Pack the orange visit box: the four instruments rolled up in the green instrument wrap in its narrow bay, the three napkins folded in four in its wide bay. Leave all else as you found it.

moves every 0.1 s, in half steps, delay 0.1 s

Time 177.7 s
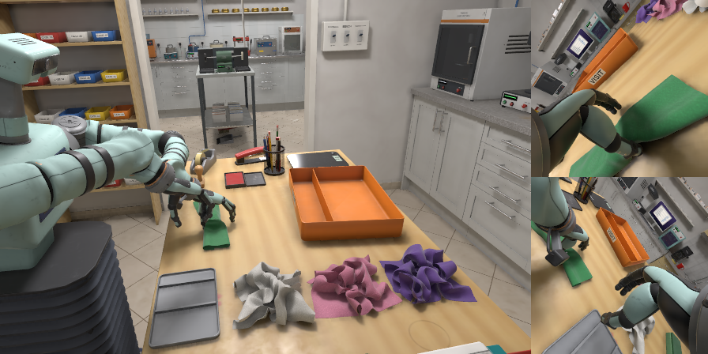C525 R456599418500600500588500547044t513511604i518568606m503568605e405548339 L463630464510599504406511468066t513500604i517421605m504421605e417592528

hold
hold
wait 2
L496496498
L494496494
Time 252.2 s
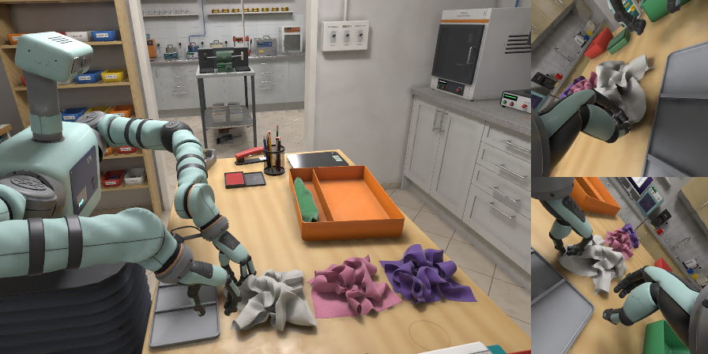C525 R474615369500600500598500519032t513517605i518562606m503561605e391551326 L480631404501600499409501542002t514467603i518454604m503451604e435572485

Lt499502501
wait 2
Lt500502500
hold
Lt500499500i500501500m500501500
Lt500495499i500503499m500503500
Lt501492498i500505498m500503499
Lm500503499
Lt501493498
hold
Li499505498
L497496502
L497492502
L498486504
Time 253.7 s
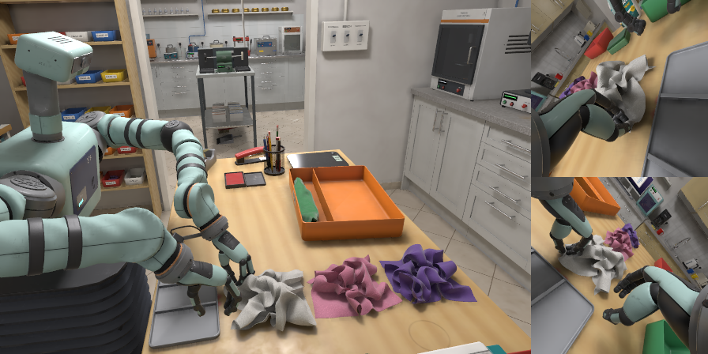C525 R474615369500600500598500519032t513517605i518562606m503561605e391551326 L480631405501600499409501542000t513467603i517455604m503454604e435572485

L498482504
L496482505
L495482508
L496484512
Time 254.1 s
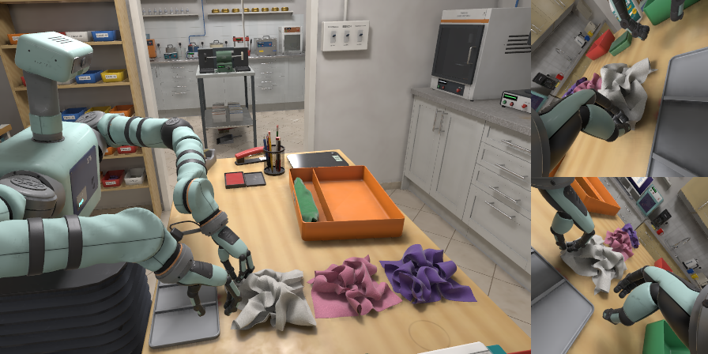C525 R474615369500600500598500519032t513517605i518562606m503561605e391551326 L480628405501600499409501542000t513467603i517455604m503454604e436570486

L496486517
L496486519
L494488520
L494490520
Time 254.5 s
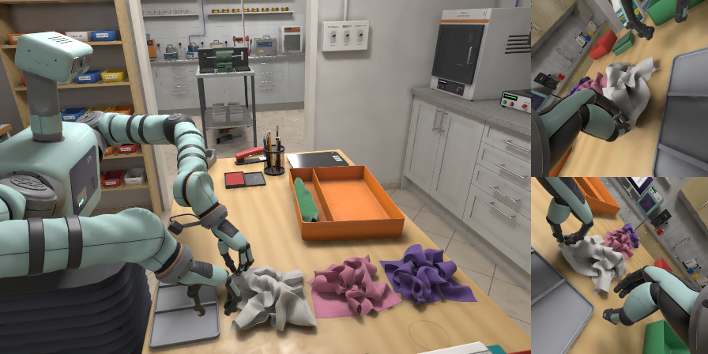C525 R474615369500600500598500519032t513517605i518562606m503561605e391551326 L480625408501600499409501542000t513467603i517455604m503454604e437568489

L496492519
L495496515
hold
hold
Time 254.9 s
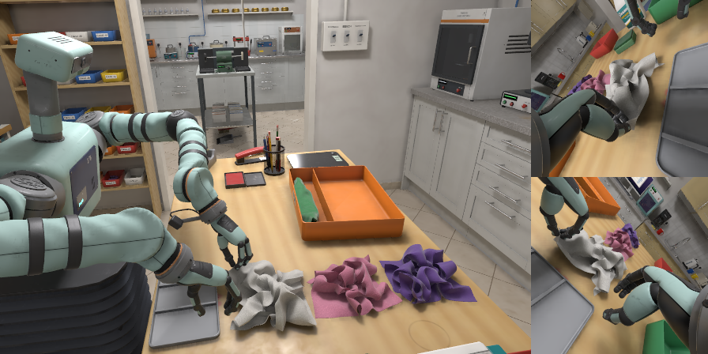C525 R474615369500600500598500519032t513517605i518562606m503561605e391551326 L479625412501600499409501542000t513467603i517455604m503454604e438567493

hold
hold
R496496505 L495496515
R496494509 L493496530
R495494515500498500500 L491496549
